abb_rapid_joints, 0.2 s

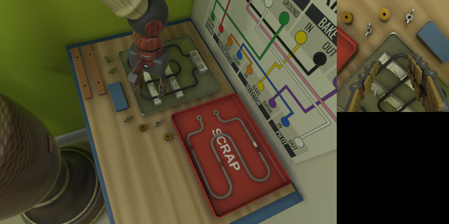R joints -3 11 35 96 1 37 -48, 559 35 96, 1 1 -100, -78 63 0, 57. Torso joints 261. Camera 473 -305 651, 19 41 -89, 95 -30 7
MoveAbsJ [-3.4,11.2,35.0,95.8,0.8,36.9,-48.4], vmax, fine, tool0;
g_MoveTo 57.5;
Set_torso [261.1];

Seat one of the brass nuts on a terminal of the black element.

MoveAbsJ [2.1,8.3,36.3,99.6,0.2,35.5,-74.5], vmax, fine, tool0;
g_MoveTo 36.1;
